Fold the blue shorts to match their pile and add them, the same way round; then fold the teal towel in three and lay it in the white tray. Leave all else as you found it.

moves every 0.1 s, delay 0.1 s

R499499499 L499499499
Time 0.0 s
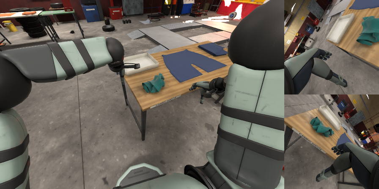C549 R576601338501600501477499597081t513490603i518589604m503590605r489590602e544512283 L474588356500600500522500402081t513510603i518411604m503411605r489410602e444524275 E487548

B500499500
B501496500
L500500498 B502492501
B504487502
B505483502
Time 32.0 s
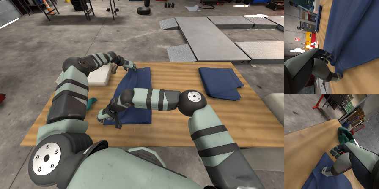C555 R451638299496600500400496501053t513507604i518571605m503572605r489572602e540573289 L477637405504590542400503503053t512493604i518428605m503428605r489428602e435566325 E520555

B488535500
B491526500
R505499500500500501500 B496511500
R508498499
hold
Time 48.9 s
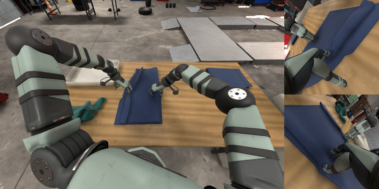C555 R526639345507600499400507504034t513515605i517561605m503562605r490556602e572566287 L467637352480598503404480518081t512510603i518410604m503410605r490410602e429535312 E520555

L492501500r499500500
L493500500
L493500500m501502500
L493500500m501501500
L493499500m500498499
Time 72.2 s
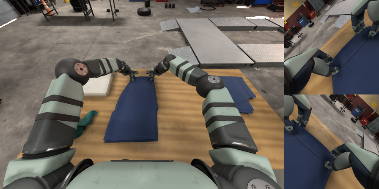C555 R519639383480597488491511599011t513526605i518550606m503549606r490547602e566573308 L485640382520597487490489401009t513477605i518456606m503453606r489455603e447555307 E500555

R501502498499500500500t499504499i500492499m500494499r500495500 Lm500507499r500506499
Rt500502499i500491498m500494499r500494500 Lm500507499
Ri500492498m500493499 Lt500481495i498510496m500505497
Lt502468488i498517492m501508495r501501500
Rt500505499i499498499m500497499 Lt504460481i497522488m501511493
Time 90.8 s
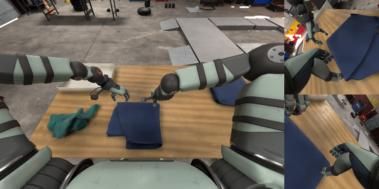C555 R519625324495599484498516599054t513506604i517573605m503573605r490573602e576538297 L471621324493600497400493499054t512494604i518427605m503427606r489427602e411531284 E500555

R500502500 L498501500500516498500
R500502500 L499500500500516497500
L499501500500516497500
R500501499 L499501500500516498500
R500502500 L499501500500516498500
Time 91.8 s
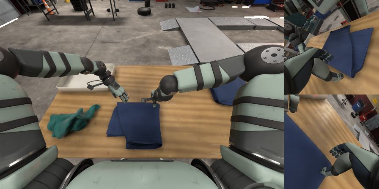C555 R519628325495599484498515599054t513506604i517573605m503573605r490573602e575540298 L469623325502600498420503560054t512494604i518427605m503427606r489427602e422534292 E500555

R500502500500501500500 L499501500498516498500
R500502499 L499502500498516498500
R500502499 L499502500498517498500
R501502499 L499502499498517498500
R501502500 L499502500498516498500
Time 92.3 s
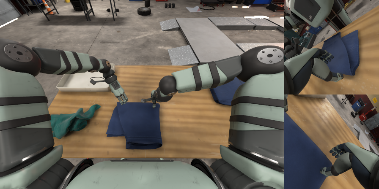C555 R518630325495599484499516599054t513506604i517573605m503573605r490573602e575541298 L468624325504600493441508580054t512494604i518427605m503427606r489427602e431536297 E500555

R500502500 L500502500498516499500
L500502499498516499500
R500502499 L499503499498516499500
R500502499 L500504499497516499500
R500502499 L500505500497516499500
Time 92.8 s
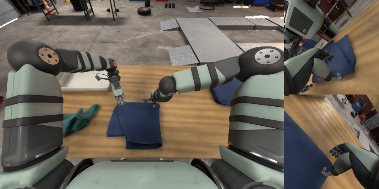C555 R519631325495599484499516599054t513506604i517573605m503573605r490573602e574542299 L468626326504599488468513594054t512494604i518427605m503427606r489427602e441539301 E500555

R500502499 L500509499498516499500
R500502499 L500512499498515500500
R500501499 L500513499498512500500
R499501499 L500511499498510500500
L499508499499507500500
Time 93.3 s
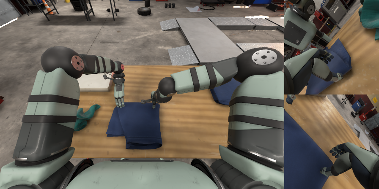C555 R518632325495599484499516599054t513506604i517573605m503573605r490573602e574542299 L468632325501598482496518598054t512494604i518427605m503427606r489427602e451545304 E500555

L499505498499504500500
L500502498
L500500499500501500500
hold
hold
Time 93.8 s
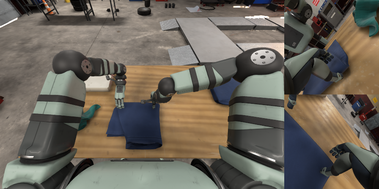C555 R518632325495599484499516599054t513506604i517573605m503573605r490573602e574542299 L468634325500598481501519598054t512494604i518427605m503427606r489427602e453547304 E500555

R500501500 L500501499
R500503499 L500503499
R500506499 L501505498
R500507499 L501506498
R500507499 L501506498
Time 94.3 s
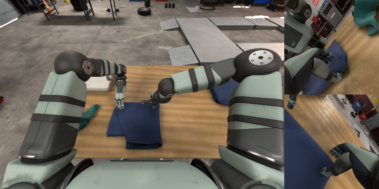C555 R518635325495599484499516599054t513506604i517573605m503573605r490573602e573544300 L468636325500598481500519598054t512494604i518427605m503427606r489427602e453548305 E500555

R500507498 L501506498
R500507498 L502507499
R500506499 L502507499
R500505499 L501505499499500500500
R500504499 L500503498
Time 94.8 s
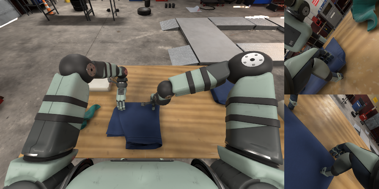C555 R518638325495599484499516599054t513506604i517573605m503573605r490573602e573546301 L469639325500598480500520598054t512494604i518427605m503427606r489427602e454551305 E500555

R500502499 L500503498
hold
R500501499
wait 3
Lm500500499
hold
hold
Rm501502501
Lm500500501
hold
Rt500501500m500500501r500499500 Lt500499501i500501500r500501500
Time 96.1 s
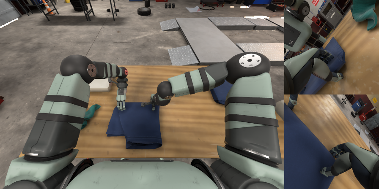C555 R518639326495599485499515599054t513506604i517573605m504572605r490573602e572547302 L469639325500598481500519598054t513494604i518427605m503427605r489427602e454551306 E500555

R499501498499500500500t500504500i500496500m500496500r500496500 L500503497t500495500i500504500m500504500r500504500
R499501496t500505500m500495500r500495500 L500502496i500505500m500505500r500505500
R500501495t500505500i500496500m500495500r500495500 L500502495i500505500m500505500r500505500
R500500495499500500500t500505500i500495500m500495500r500495500 L499502494498500500500t500495500i500505500m500505500r500505500
R500500496t500504500i500495500m500495500r500495500 L499501494t500495500i500505500m500505500r500505500
R500500496499500500500t500504500i500495500m500495500r500495500 L500501494t500495500i500505500m500505500r500505500
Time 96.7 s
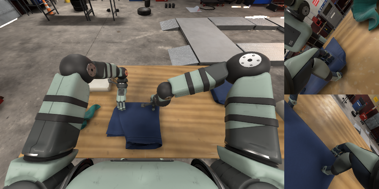C555 R518639324495598483499517599040t513512604i517565606m504564605r490565602e572546301 L469639324500598480500520598041t513489604i518435605m503435606r489436602e454550305 E500555

R500499496499500500500t500504500i500494500m500495500r500495500 L500501495498500500500t500495500i500505500m500506500r500505500
R500499496499500500500t500504500i500494500m500495500r500495500 L500501495i500505500m500506500r500505500
R500500496499500500500t500504500i500494500m500495500r500495500 L499501495t500496500i500505500m500506500r500505500
R500500495499500500500t500504500i500494500m500495500r500495500 L499500495498500500500t500495500i500505500m500506500r500505500
R500500495498500500500t500505500i500494500m500495500r500495500 L500500495i500505500m500506499r500505500
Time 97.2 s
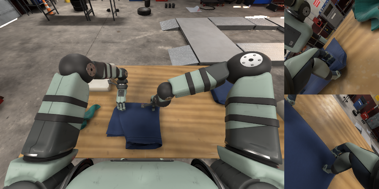C555 R518639322495598482499518598029t513516605i517558606m504558605r490559602e572546301 L469639322500597478501522597030t513485604i518442605m503442606r489443602e454550305 E500555

R499500496498500500500t500505500i500493500m500495500r500495500e502504501 L500500496498500500500t500495500i500505500m500506499r500505500
R500499496498500500500t500505500i500493500m500495500r500495500 L500500496t500495500i500505500m500506500r500505500
R500500496498500500500t500506500i500492499m500495500r500495500 L499500496498499500500t500495500i500506500m500505500r500505500
R500500496498500500500t500506500i500492499m500495500r500495500 L499500495497499500500t500495500i500506500m500506500r500505500
R499500496497500500500t499507500i500492499m500495500r500495500 L499500496497500500500t501494500i500506500m500506500r500506500
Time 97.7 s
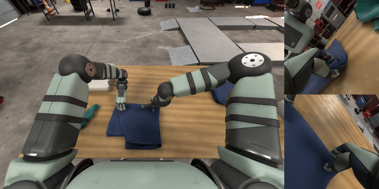C555 R518639320495597477499523597017t513521605i518550606m504550606r490551602e573546301 L469639320500596473500527596019t512481605i518450606m503449606r489451602e453551306 E500555

R500499497497500500500t499508499i500492499m500494499r500494500 L500500497498500500500t501493500i500507500m500506500r500506500
R500500498498500500500t500504499i500492499m500494500r500494500 L500500497498500500500t501492500i500507500m500507499r500506500
R500500498499500500500i500491498m500494499r500494499 Lt501497499i500508498m500508498r500506499
Ri500497499m500494499r500493499 Li500509498m500508499r501507499
Rm500493499r500493499 Lm500507499
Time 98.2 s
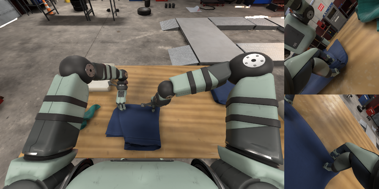C555 R518639319494596474499526597013t513519605i518545606m504544606r489544603e574546301 L469639319500596471500529596011t512481605i518458605m503457606r489458602e453552306 E500555

Rr500494500 Lt501492499m500502499
Rt500509499i499495499m500498499 Lt502478495i498510496m501504497
Rt501523493i498487495m500495496 Lt504466488i497516492m501508495
Rt503535486i498480491m501491494 Lt505461483i497521489m501510494
Rt504540481i498477488m501489493 Li497521488m501511493
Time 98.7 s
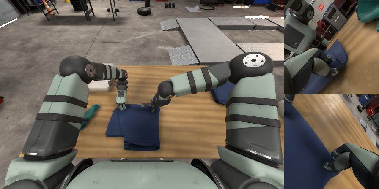C555 R518639319494596474499526597007t514523605i517544606m505542605r489541603e574546301 L469639319500596471500529596005t511477604i518460605m502458605r490460603e453552306 E500555

Rt503537482 Lt506464483m502511494
Lt506463483i497521488m502512494
Rt503537482m501489494 Lr501505497
Ri497477488
Rm502488494 Lt506463482
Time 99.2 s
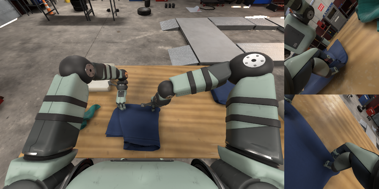C555 R518638319495596474499526597006t514524605i518544606m502541605r489541603e574546301 L469638319500596471500529596005t511476604i518459605m502458606r490461602e453552306 E500555

Rt503538482i497476488
hold
R500498499t503539481i497476487 L499500499
R500495498501500500500m502488494 L499497499502500500500
R500491498502500499500 L499493498503500500500m502512493
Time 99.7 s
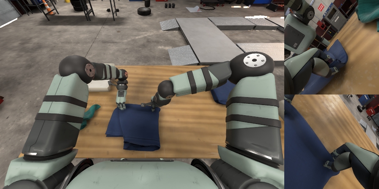C555 R518638319495597474499526597006t514523605i518543606m503541606r489541603e574546301 L469638319500596471501529596004t511476604i518459605m502458606r490461602e453551305 E500555

R500488498502500499500m502487493 L499488498504500500500
R500483498503500500500 L499484498505500500500
R500480498504500500500 L499480498505500500500
R501477498504500499500 L500477497506500500500
R500476499504500499500 L499475498507499500500
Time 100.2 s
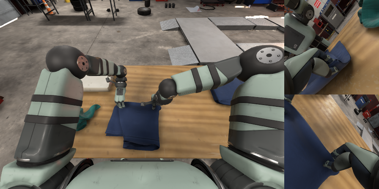C555 R518628319496598480499520598006t514523605i518543606m503541606r489540603e574538297 L469629319500598480501520598004t512475604i518459605m503458606r490460602e453540301 E500555

R500475498504501500500e503487492 L499474498506499501500
R500475498504501500500e504488491 L500474498506500500500
R501475499504500499500e503487490 L500475498505500500500
R501475499504500499500 L500475498505500500500
R500475499503500499500i497476487 L500476498505500500500
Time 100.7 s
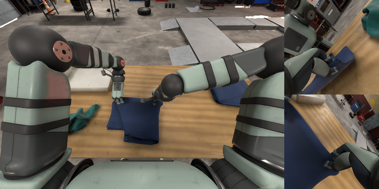C555 R519614319497599488500512599006t514524605i518543606m503541606r489540603e575530292 L469614319500600492500508600004t511475604i518459605m503458606r490461602e453527293 E500555

R500476499503499499500 L500476498505499500500
R501476500503499499500 L500475499505499500500
R501476500503499499500e503485486 L500475499504499500500
R501475501503499500500e501482482 L500476498504499500500
R500475501503499500500 L500476498504499500500
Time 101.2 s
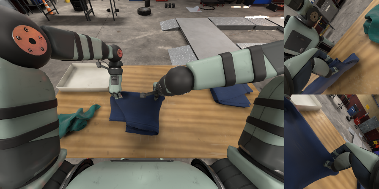C555 R519602320498600493498507600006t514524605i518543606m503541606r489540603e576522283 L469603319500600500499500600004t512475604i518459605m503458606r490461602e451518285 E500555

R501475501503499499500 L500475498504499500500
R501476501503499499500 L501476499504498500500
R501478502503499499500 L501478499503498500500
R501480502503499500500 L500480499503499500500
R501483501502499500500 L500483499503499500500
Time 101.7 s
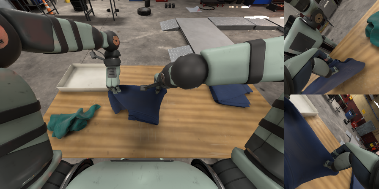C555 R519590321499600498496502600006t515524605i518543606m503541606r489540603e578517277 L470590319500600507497493600004t511475604i518459605m503458606r490461602e448513278 E500555

R501486500501499499500 L501486499
R500490500501499499500 L500490499501499500500
R500493500 L500493499
hold
hold
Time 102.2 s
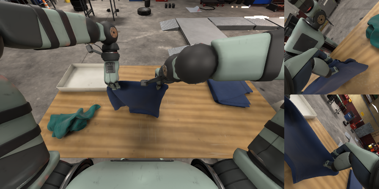C555 R520585322500600499495501600006t515524605i518543606m503541606r489540603e578515275 L470586319500600508495492600004t512475604i518459605m504458606r490461602e446512276 E500555

hold
hold
hold
hold
hold
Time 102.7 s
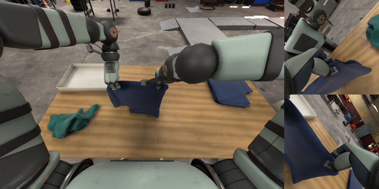C555 R520585322500600499495501600006t515524605i518543606m503541606r489540603e578515275 L470586319500600508495492600004t512475604i518459605m504458606r490461602e446512276 E500555

hold
hold
L499499499
hold
hold
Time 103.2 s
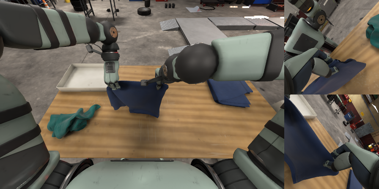C555 R519585322500600499495501600006t515524605i518543606m503541606r489540603e578515275 L470586319500600508495492600004t511475604i518459605m504458606r490461602e446512276 E500555

hold
hold
hold
hold
hold
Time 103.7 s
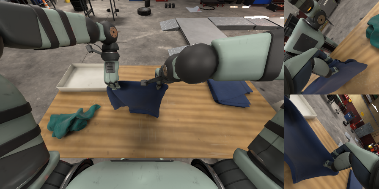C555 R519585322500600499495501600006t515524605i518543606m503541606r489540603e578515275 L470586319500600508495492600004t511475604i518459605m504458606r490461602e446512276 E500555

hold
hold
hold
hold
hold
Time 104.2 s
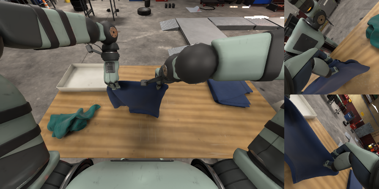C555 R519585322500600499495501600006t515524605i518543606m503541606r489540603e578515275 L470586319500600508495492600004t511475604i518459605m504458606r490461602e446512276 E500555

hold
hold
hold
hold
hold
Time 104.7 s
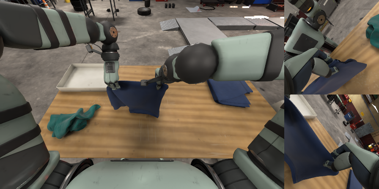C555 R519585322500600499495501600006t515524605i518543606m503541606r489540603e578515275 L470586319500600508495492600004t511475604i518459605m504458606r490461602e446512276 E500555

hold
hold
hold
hold
hold
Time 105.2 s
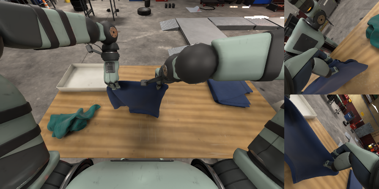C555 R519585322500600499495501600006t515524605i518543606m503541606r489540603e578515275 L470586319500600508495492600004t511475604i518459605m504458606r490461602e446512276 E500555

hold
hold
hold
R501497500500499500500 L500498498500499500500
R501496501500498500500 L501496497500498500500
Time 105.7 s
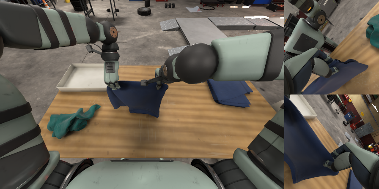C555 R520585322500600499494501600006t515524605i518543606m503541606r489540603e579515274 L470586319500600508495492600004t511475604i518459605m504458606r490461602e446512276 E500555

R502494502501497500500 L503494497500496500500
R504492504501495500500 L504492496500495500500
R505489506500494499500t503539481 L505489495500494500500
R506488508500493499500 L507487494500492500500
R506487509500491499500 L509486494500490500500
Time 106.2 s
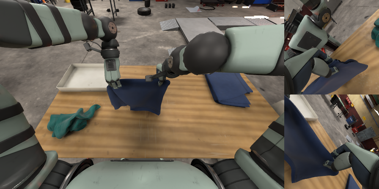C555 R522581325501600500485500599005t515524605i518543606m503541606r489540603e583517273 L473581317499600508485492599004t511475604i518459605m504458606r490461602e441511275 E500555

R507485511500489499500 L511486494500489500500
R509485513501488499500 L513486494500489500500
R509487513501488499500 L515488493499488499500
R509491513501489499500e511510504 L516491494499488499500
R509493514501488499500 L516493495499488500500
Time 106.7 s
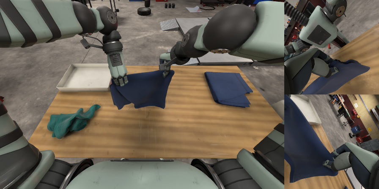C555 R526574333503600501464500593005t516524605i518543606m503540606r489539603e590520273 L480575315497600506464493593004t511475604i518460605m504458606r490461602e435512275 E500555

R510494514501488499500 L518494496500488500500
R511495514501488499500 L520495496500488499500
R510495514501488499500 L521495496499488499500
R511496515501488498500 L522496497499488499500
R511496515501488498500 L522496499500488499500
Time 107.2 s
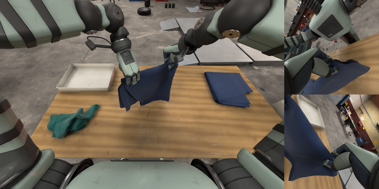C555 R532572341505600504443500582005t517524605i518543606m503540606r489539603e594524274 L491572313497600504444495583004t511475604i518460605m504458606r490461602e433514278 E500555

R511496515501488499500 L523496499500488499500
R511496514501489499500 L524496499500488499500
R511497514501488499500 L525497500500488499500
R511498514501488499500 L526497500500488500500
R510498514501488499500 L526498501500488499500
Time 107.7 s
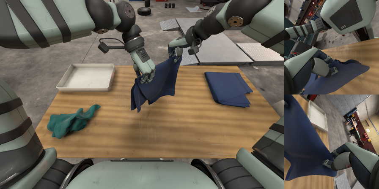C555 R539571350506600506426500567004t518525605i518543606m503539606r489539603e594527276 L505571313496600503426495568004t510475604i518460605m504458606r490461602e436516281 E500555

R510498514501488499500 L526498501499488499500
R509498513502488499500 L525499501499488499500
R509498513502489499500 L526499501500488499500
R509499513501489499500 L526499502500488499500
R508499512501488500500t498538481 L526499502500488499500
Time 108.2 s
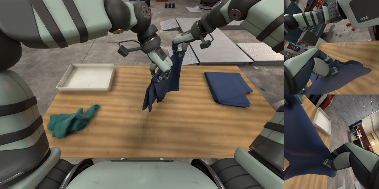C555 R545570359505599510412500547002t520526605i518543606m503538605r489539603e591527280 L521571315497600501412497547004t510475604i518460605m504458606r490461602e442518284 E500555

R508499512501488500500 L526499503500488499500
R509499512501488499500 L527499503500488499500
R508499511501489499500 L527499504501488499500
R508499511501489500500 L527499504501488499500
R509499510501488500500 L527499504500489499500
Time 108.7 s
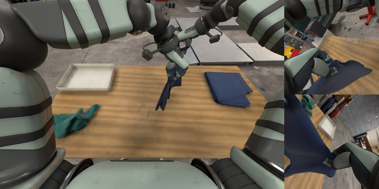C555 R549570365503599512404500528000t522527605i518543606m503537605r489539603e584529286 L535571317498600500404498528003t510475604i518460605m504458606r490460602e452519285 E500555

R509499510501488500500 L527499505500489499500
R508499509501490500500 L526499505500489499500
R506500507500491499500 L523499504500490499500
R505499506500492499500t496536481 L520499504501491499500
R504499504501493500500 L516499503501493500500
